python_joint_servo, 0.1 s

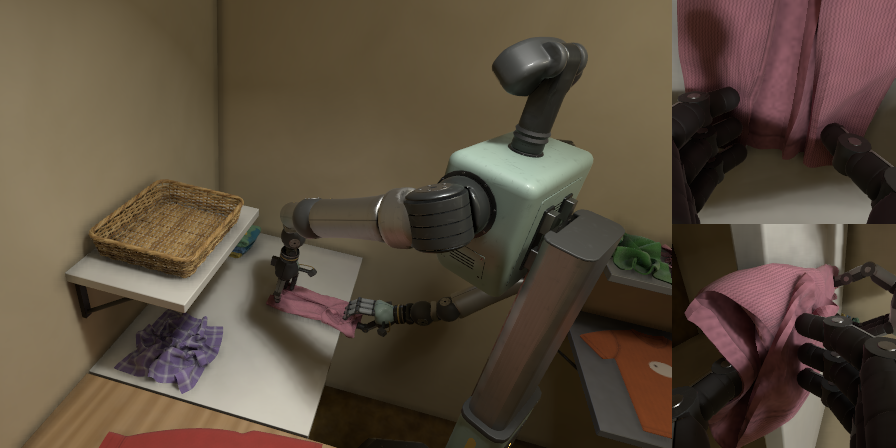R joints -15 18 -47 82 13 9 8, 390 3 814, 77 53 -37, 30 21 93, 26, tips 0 -26 145, 23 17 147, 0 17 147, -23 16 147. L joints 63 5 -102 38 -58 -11 66, 605 113 823, 8 5 -100, -53 85 0, 56, tips 0 36 145, 23 -39 146, 0 -38 147, -23 -35 147. Torso joints 927. Base. Camera -250 872 1833, 56 -64 -53, -69 -71 13
right.servo_j([-0.261, 0.321, -0.813, 1.435, 0.234, 0.152, 0.147])
right.gripper.move(0.026)
right.move_thumb(0.000, -0.026, 0.145)
right.move_index(0.023, 0.017, 0.147)
right.move_middle(0.000, 0.017, 0.147)
right.move_ring(-0.023, 0.016, 0.147)
left.servo_j([1.094, 0.087, -1.780, 0.667, -1.005, -0.195, 1.151])
left.gripper.move(0.056)
left.move_thumb(0.000, 0.036, 0.145)
left.move_index(0.023, -0.039, 0.146)
left.move_middle(0.000, -0.038, 0.147)
left.move_ring(-0.023, -0.035, 0.147)
torso.move(0.927)
base.move(0.000, 0.000, 0.000)

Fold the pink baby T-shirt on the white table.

right.servo_j([-0.261, 0.324, -0.811, 1.448, 0.225, 0.109, 0.149])
right.gripper.move(0.016)
right.move_thumb(0.000, -0.020, 0.145)
right.move_index(0.023, 0.012, 0.147)
right.move_middle(0.000, 0.012, 0.147)
right.move_ring(-0.023, 0.011, 0.147)
left.servo_j([1.091, 0.078, -1.785, 0.651, -1.007, -0.194, 1.148])
left.gripper.move(0.055)
left.move_index(0.023, -0.037, 0.146)
left.move_middle(0.000, -0.037, 0.147)
left.move_ring(-0.023, -0.034, 0.147)
